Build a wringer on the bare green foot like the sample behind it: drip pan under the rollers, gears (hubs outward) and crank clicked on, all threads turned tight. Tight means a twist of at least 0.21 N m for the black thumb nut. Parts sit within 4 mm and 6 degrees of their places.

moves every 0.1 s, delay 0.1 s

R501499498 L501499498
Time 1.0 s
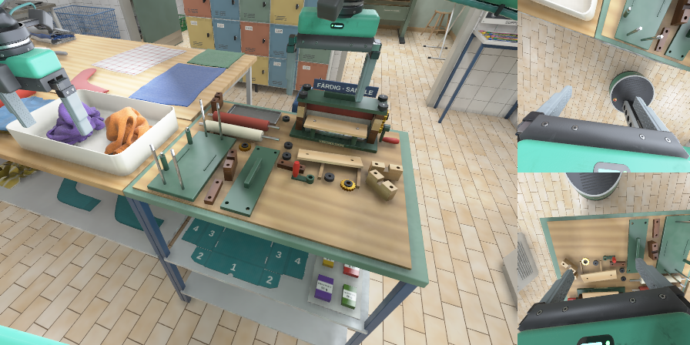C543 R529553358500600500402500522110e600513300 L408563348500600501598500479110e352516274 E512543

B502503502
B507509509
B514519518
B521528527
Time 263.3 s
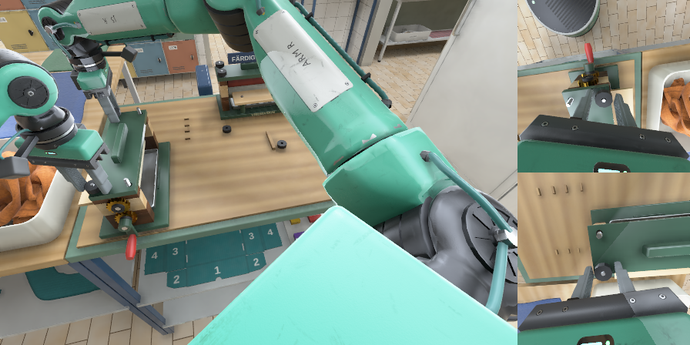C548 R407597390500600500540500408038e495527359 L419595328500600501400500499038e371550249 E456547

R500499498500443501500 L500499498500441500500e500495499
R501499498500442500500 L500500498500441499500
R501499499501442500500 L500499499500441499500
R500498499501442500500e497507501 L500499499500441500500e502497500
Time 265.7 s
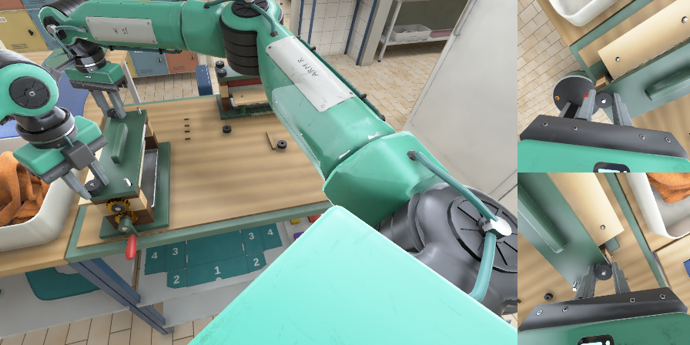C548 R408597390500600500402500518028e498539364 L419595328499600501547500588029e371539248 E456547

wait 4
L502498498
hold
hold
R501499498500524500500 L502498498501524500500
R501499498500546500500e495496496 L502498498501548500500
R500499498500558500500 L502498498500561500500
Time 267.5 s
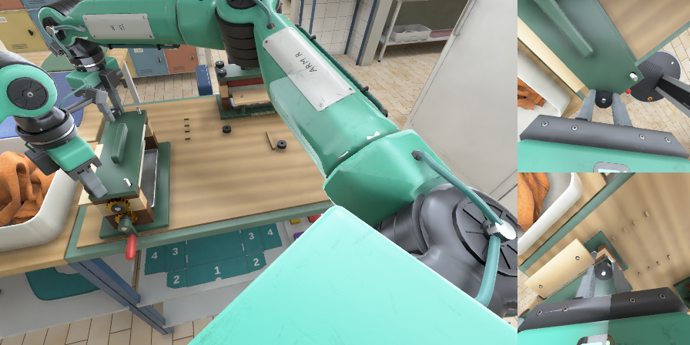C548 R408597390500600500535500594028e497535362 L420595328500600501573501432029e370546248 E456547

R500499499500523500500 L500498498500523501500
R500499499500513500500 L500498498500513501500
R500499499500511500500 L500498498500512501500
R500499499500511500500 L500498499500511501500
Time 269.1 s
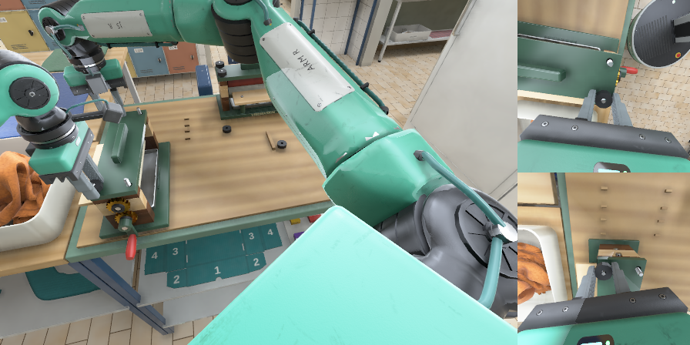C548 R407597390501600500593500536028e496533362 L420595328500600501521501402029e371548249 E456547

R501499499500531500500
R501499498500529500500
R501499499500495500500
hold
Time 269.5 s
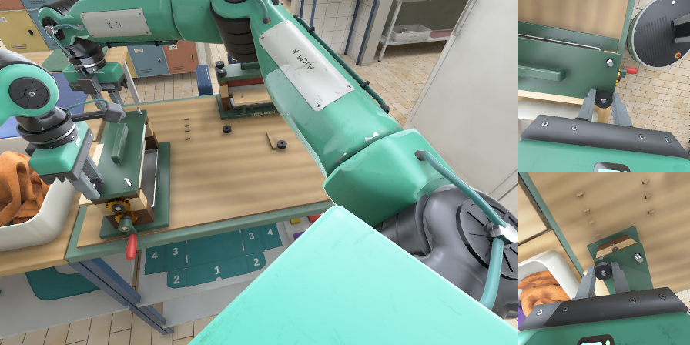C548 R407597390501600500600499498028e496532361 L420595328500600501521501402029e371548249 E456547

hold
hold
R501499498
R501499498500502500500 L501499499500502500500
R501499498500512500500 L501499499500512500500
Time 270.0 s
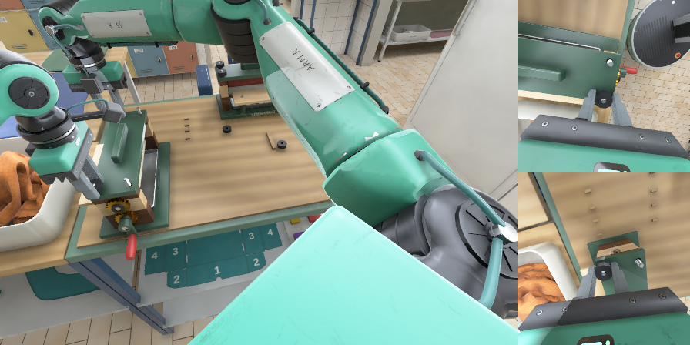C548 R407597390501600500599500514027e496533362 L420595328500600501521501402029e371548249 E456547

R501499498500522500500 L501499499500522500500
R501499498500518500500 L501499499500518500500
R501499498500509500500
hold
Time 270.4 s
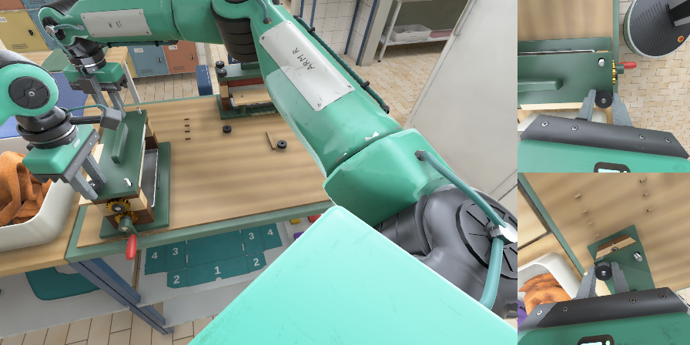C548 R408597390500600500600500494027e496532361 L420595328500600501500501400029e371548249 E456547

hold
L500499499500506500500
L500499499501510500500
L500499499501508501500
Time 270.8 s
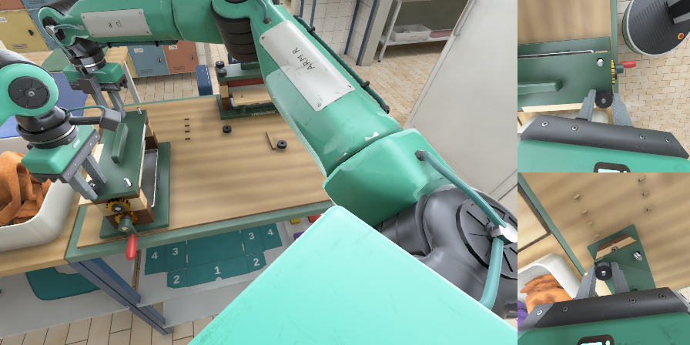C548 R407597390500600500600500493027e496532361 L420595328500600500497500400029e371549249 E456547

L501499499500504501500
hold
hold
L501499499500507500500
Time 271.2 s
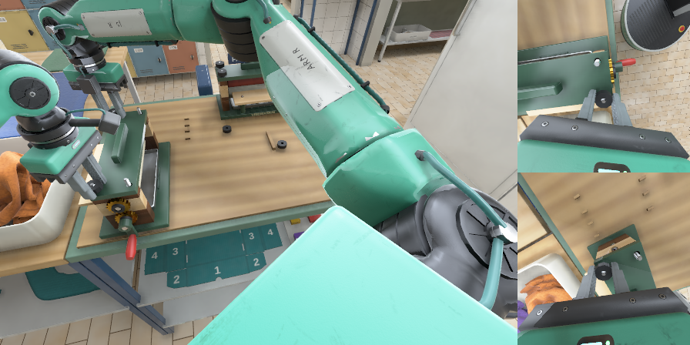C548 R408597390500600500600500493027e496532361 L420595328500600501490501401028e371549249 E456547

L501499499500513500500
L501499499500511500500
hold
hold
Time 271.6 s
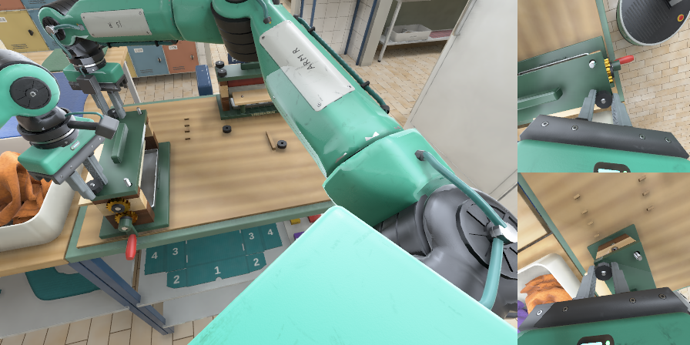C548 R407597390500600500600500493027e496532361 L420595328500600500478500403027e371549249 E456547

L500499499501512500500e500500500
L500499499501524500500
L500499499500529500500
R501499499500500500500 L501499499500492500500
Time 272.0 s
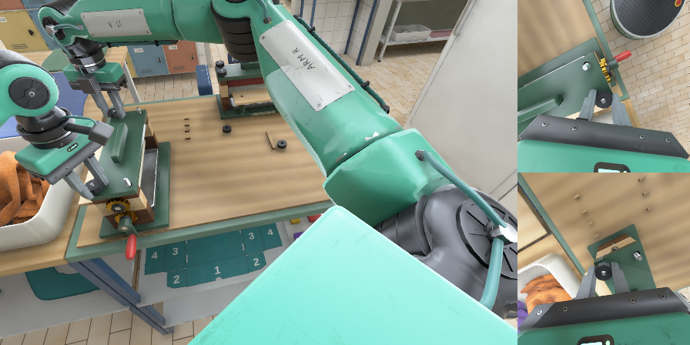C548 R407597390500600500600500493027e496532361 L420595328500600501458501409027e371549249 E456547

L501499499
hold
hold
hold
L501499499500512500500
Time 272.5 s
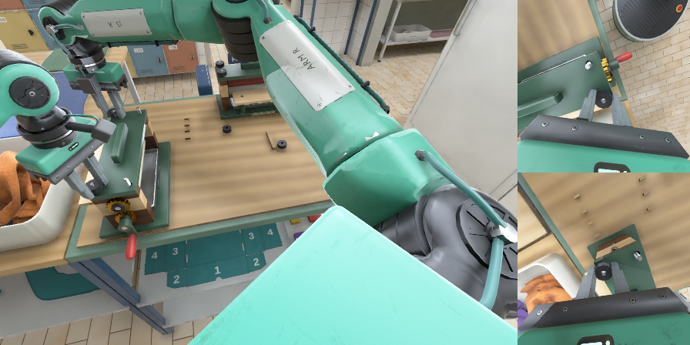C548 R407597390500600500600500493027e496532361 L420595328500600501469500405027e371549249 E456547

L501499499500522500500e500500500
L501499499500519500500
hold
hold
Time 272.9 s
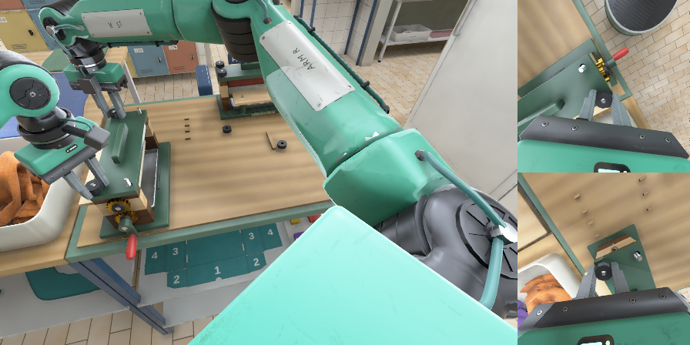C548 R407597390500600500600500494027e496532362 L420595328500600501451500413027e371549249 E456547

hold
R501499498500501500513 L501499499500502500513
hold
hold
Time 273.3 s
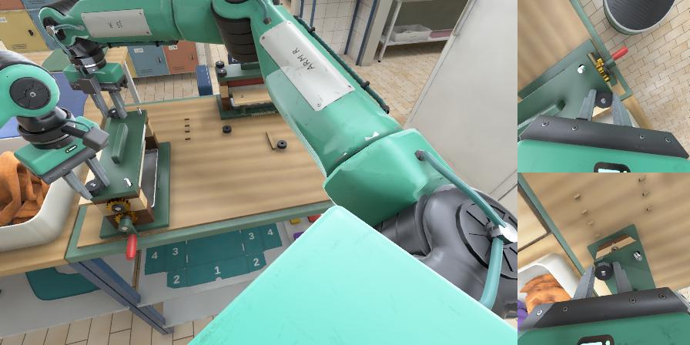C548 R408597390500600500600500493040e496532362 L420595328500600501450500414039e371549249 E456547

hold
R502489499501499500500 L499490498
R504473499 L497474499
R518466500500494500500 L484464500
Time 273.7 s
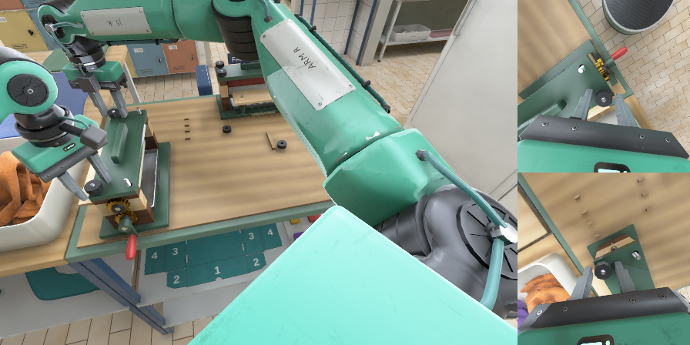C548 R408596390500600500600500493040e496531361 L420594327500600500449500414040e371549249 E456547

R541474502500485500500 L464467502
R558489505500479500500 L448475504500499500500
R564501506500476500500 L441481505e492492486
R563510505500476500509 L443485504e494493489
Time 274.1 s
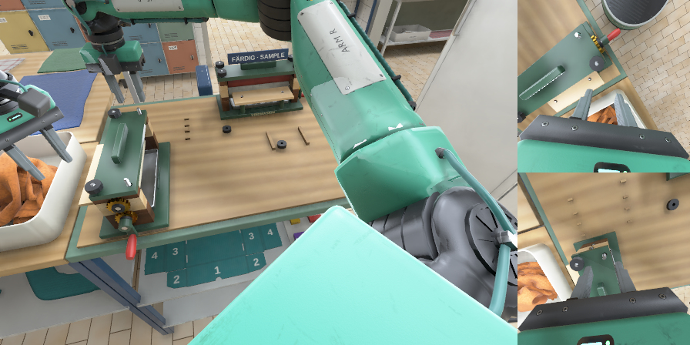C548 R425586391500600500599500515040e511525366 L404581329500600501449500414040e369544246 E456547

R562517504500476499500 L450487503e496494491
R562520504500477499500 L465490501
R562522504500477499500 L484495500
R561521504500478500500e554515503 L497498499
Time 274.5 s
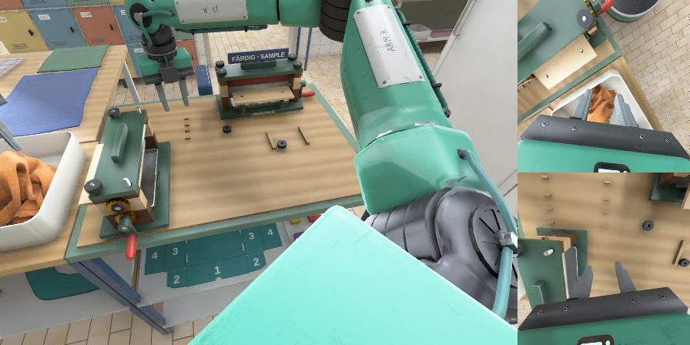C548 R451593393500600501588500548043e538528372 L386576331500600500449500414040e367540241 E456547

R560521504500478500500e553515499
R559520504500478500500e552517496
R559521504500477499500e551519493
R559521504500477499500
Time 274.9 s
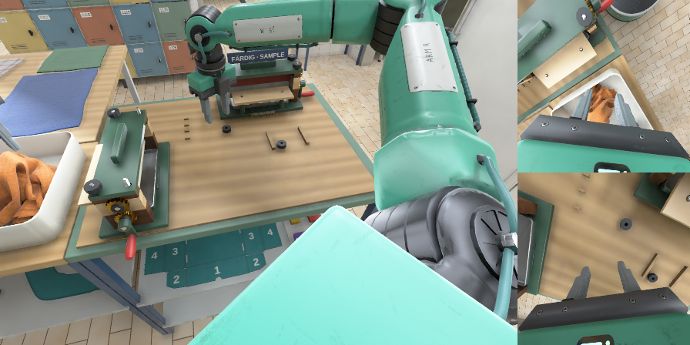C548 R472602395499600501571500570049e562535371 L385576331500600500449500414040e366540241 E456547

R559521504500478499500
R560521504500478500500
R560521504500477500500
R556519504500478499500
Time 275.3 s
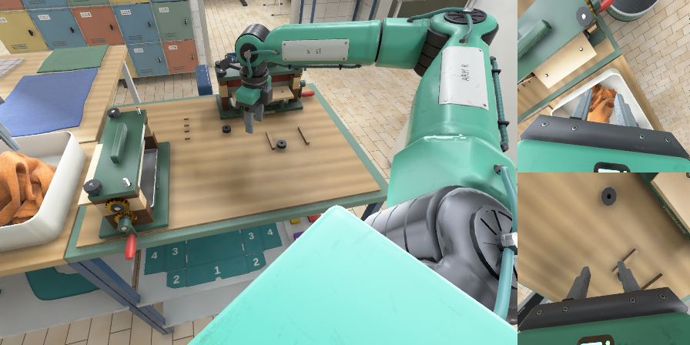C548 R500612397499600500541500591049e584544365 L385576331500600500449500414040e366540241 E456547

R547516503500482499500
R532511502500488499500
R516505500500494499500
hold
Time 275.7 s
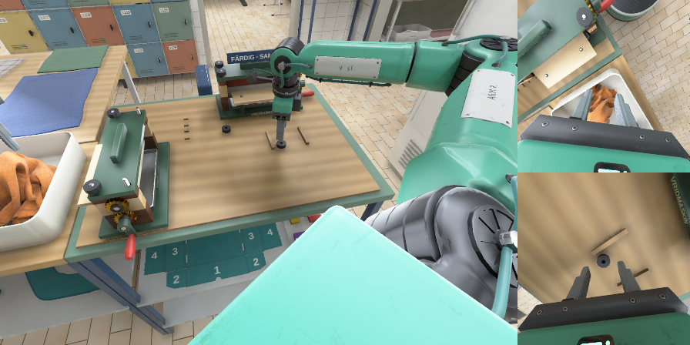C548 R517619399500600500519500598049e599552357 L385576331500600500449500414040e366540241 E456547

hold
hold
hold
R500513498
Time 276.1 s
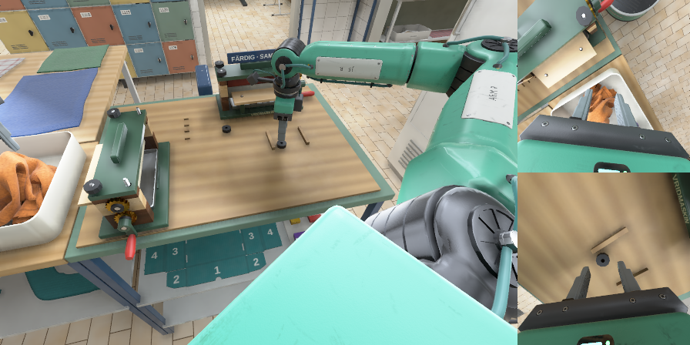C548 R518619399500600500518500598049e600552357 L385576331500600500449500414040e366540241 E456547

R500527498
R500530498e494500504
R500523498e494497504
R500512498e496499503
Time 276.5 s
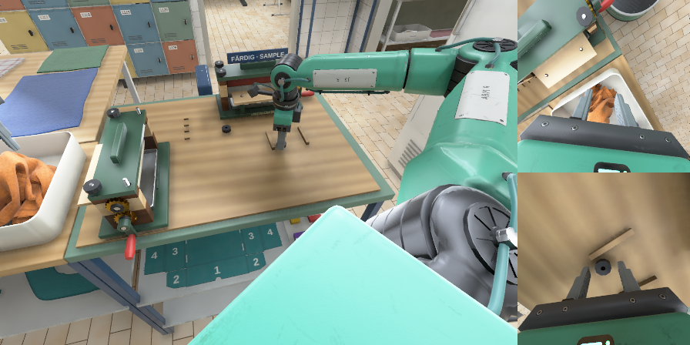C548 R518627398500600500519500598049e599553357 L385576331500600500449500414040e366540241 E456547

R500505498e497499502
hold
hold
R500499499
